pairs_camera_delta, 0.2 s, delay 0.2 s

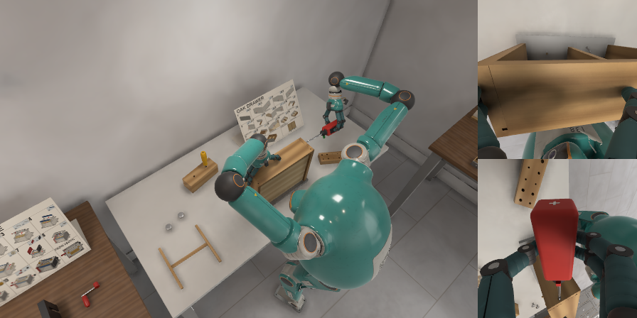R 468 -160 1523, 6 90 42, 51 34 -79, 35, tips 0 -27 145, 12 25 146, -12 25 146. L 111 53 1380, 16 50 85, 80 -57 19, 126, tips 0 92 134, 12 -90 135, -12 -90 135. Base. Camera 1403, -2 -60 -80

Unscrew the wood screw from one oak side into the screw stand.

R: position x=+0 y=-1 z=-1 rotation rx=-0.2 ry=-0.7 rz=-0.2 grip=-14 thumb thumb_x=+0 thumb_y=+43 thumb_z=-26 index index_x=+0 index_y=-35 index_z=-15 middle middle_x=+0 middle_y=-35 middle_z=-15 | L: position x=+3 y=+0 z=+2 rotation rx=-0.1 ry=+0.0 rz=-0.1 thumb thumb_x=+0 thumb_y=-2 thumb_z=+1 index index_x=+0 index_y=+6 index_z=+4 middle middle_x=+0 middle_y=+5 middle_z=+3
